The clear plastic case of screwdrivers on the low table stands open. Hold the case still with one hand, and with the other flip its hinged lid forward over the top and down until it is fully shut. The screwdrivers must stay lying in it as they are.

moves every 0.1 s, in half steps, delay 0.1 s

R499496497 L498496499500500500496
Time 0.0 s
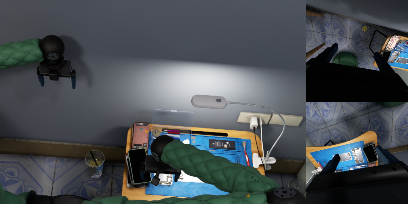C555 R535892439500600500400500506110e600766356 L436872525500600500600500495110e315828491

R506500501499504502500 L507500499501500498500
R515508506495510504500 L521504498502500496493
R526516511492518507500 L539508495505498494500
R535522516490524511500 L552512495506498492490
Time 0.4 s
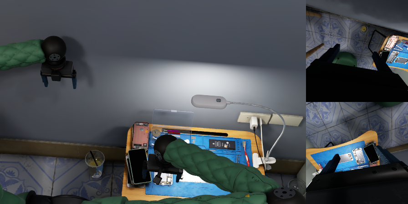C555 R537893440497600498401498511110e600766356 L439873525502600501600499495099e317829491

R539526520488526514500 L561516495507498490500
R543526522487530516500 L571518494508498488491
R544526523486532515500 L577520495509496487500e555520503
R544528523486530513500 L580520494509496487490
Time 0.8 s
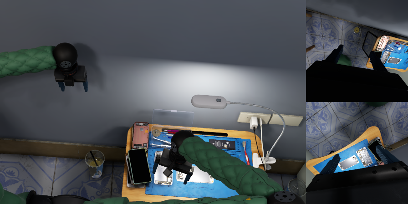C555 R546899444485598490406489532110e601772356 L454877524509599506600491496080e325833492

R546528524488530514500 L577518495509498487500
R546526524488530514500 L577518495510498485491
R546526524486530515500 L579518496510498485500
R544528525486530515500 L577518495511496488490
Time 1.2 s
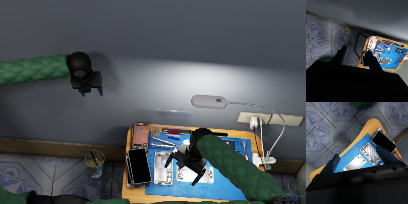C555 R557906450472595485417484554110e602782357 L471882524519597513598482498061e336838492

R545528526486532513500 L580520494511496488500e564520495
R546526524488532514500 L580518494509498487491e562520494
R545526526488532514500 L579518496509498487500e564524490
R544526525486530513500 L577518495509496487490e563526487
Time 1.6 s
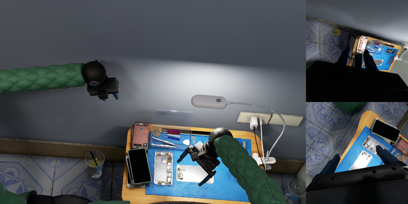C555 R567913456457589484435481574110e603794357 L489887523527594520596473498042e348842491

R545524526486530513500 L577518495509496487500e565524486
R545526526488530514500 L578518493509498487491e565524484
R546526528487532516500 L580518494512498486500e567524483
R546526528486532515500 L580518494512498486490e568524481
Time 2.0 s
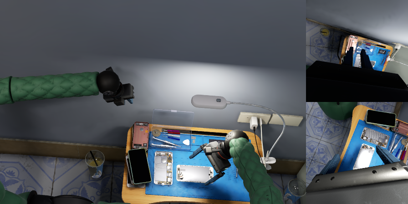C555 R577919461444582487455483588110e602809358 L506892522535590527593464498023e360847488

R542528537486530513500 L578520493509496487500e569522479
R532530550486530513500 L577516495509496487494
R515530571489528512500 L577516495509498487500
R500532592490524511500 L579518496510498485495
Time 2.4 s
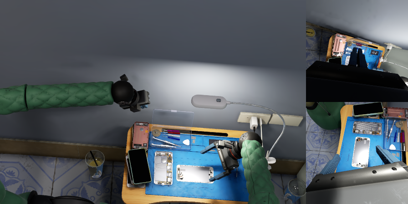C555 R586926471433574493478490597110e599827362 L523896521542584534590456498004e373851485

R490532603491522509500 L576520505510496485500e571518471
R485532603491520509500 L566522520509496487500
R487528599492520507500 L554522530508498488500
R487526595494520508500 L542520533508498488500
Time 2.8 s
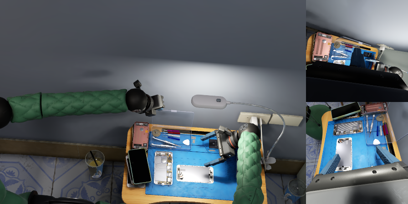C555 R584934492426568499495496600110e591850377 L539902523549577540585447497000e386855479

R489520578495516506500 L530514529507498490500
R492516554496512503500 L519510523505498494500
R497506532497506501500 L511502513
R498498512500502500500 L503498504
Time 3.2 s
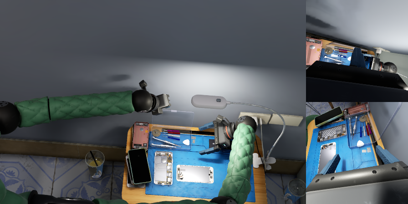C555 R583939507423564504505500600110e582860392 L546906529553573543582443495000e393857475

L500496500501500498500
hold
hold
hold
L496496498
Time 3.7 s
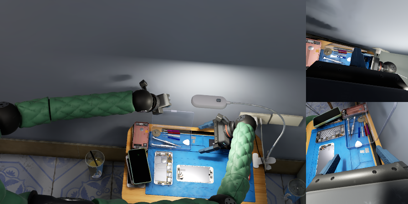C555 R583939508423564504506500600110e581861394 L546906530554572544582442495000e394857475

R500494496 L497494496
R500492496 L497492496
hold
hold
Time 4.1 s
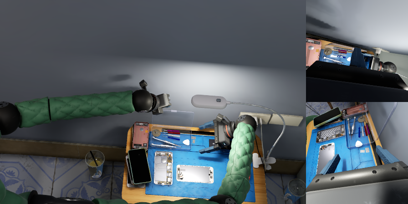C555 R583938508423564504506500600110e581861394 L546905530553572544582442495000e393857475

hold
R489506508 L495506509e516496495
R477518518 L493516519e519496494
R471524517 L492522525
R475520510 L493524523
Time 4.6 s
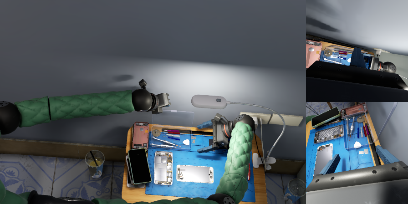C555 R581941510423564504506500600110e579862396 L545907532553572544582443495000e393856475

R476516503 L492522520
R479512501 L493520514
R483510498 L495522509
R483508498 L498522504
